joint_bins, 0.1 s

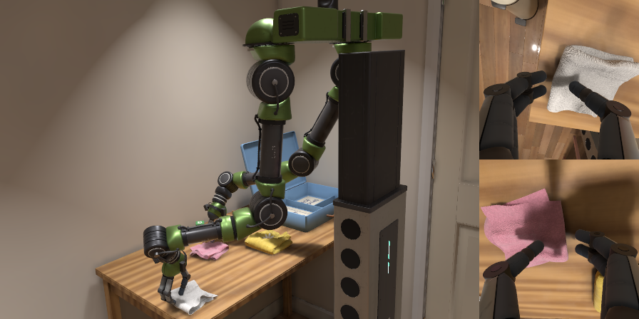R joints -20 21 57 44 -68 97, 549 35 49, 0 5 -100, 0 -100 -5, 44, tips 0 -31 145, 12 31 146, -12 30 146. L joints 51 -3 88 34 -109 51, 333 427 45, 7 -1 -100, 15 -99 2, 31, tips 0 23 143, 12 -26 145, -12 -25 145. Torso joints 769. Base. Camera -679 1142 782, 68 -70 -24, -72 -69 -5

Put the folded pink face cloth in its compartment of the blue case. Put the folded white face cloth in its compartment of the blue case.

129 130 120 132 131 122 83 128 129 128 128 127 128 128 127 129 128 131 120 128 128 126 66 128 128 128 128 128 128 128 128 128 128 128 128 128
